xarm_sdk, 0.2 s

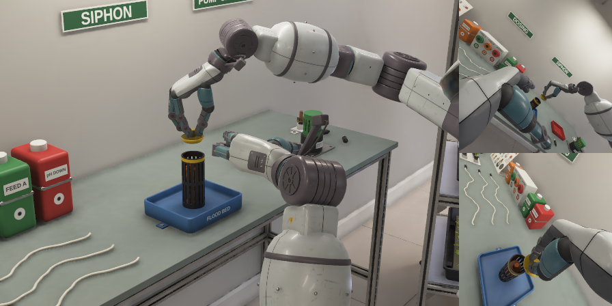R 835 -355 214, 1 -1 -100, 95 32 1, 5, tips 22 40 153, 30 62 154, 6 67 155. L 588 -79 299, 8 -97 -23, -100 -8 -5, 119, tips 21 14 152, 30 -130 154, 6 -130 154. Base. Camera 316 1092 747, 26 -90 -36, -96 -28 0
right.set_servo_cartesian([835.0, -355.0, 214.1, 179.7, 0.7, 108.6])
right.set_gripper_position(34)
right.move_thumb(21.7, 39.5, 152.8)
right.move_index(30.2, 62.1, 153.7)
right.move_middle(6.2, 67.4, 155.1)
left.set_servo_cartesian([588.3, -79.1, 298.9, -168.4, -76.4, -96.9])
left.set_gripper_position(850)
left.move_thumb(21.4, 13.5, 151.9)
left.move_index(29.9, -129.6, 153.6)
left.move_middle(5.8, -130.1, 154.5)
base.move(0.0, 0.0, 0.0)

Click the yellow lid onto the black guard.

right.set_servo_cartesian([828.1, -331.3, 207.5, 180.0, 0.3, 111.8])
right.set_gripper_position(0)
right.move_thumb(22.7, 60.2, 146.0)
right.move_index(29.2, 51.4, 149.0)
right.move_middle(6.5, 56.6, 149.6)
left.set_servo_cartesian([588.3, -79.7, 299.0, -168.3, -76.4, -97.0])
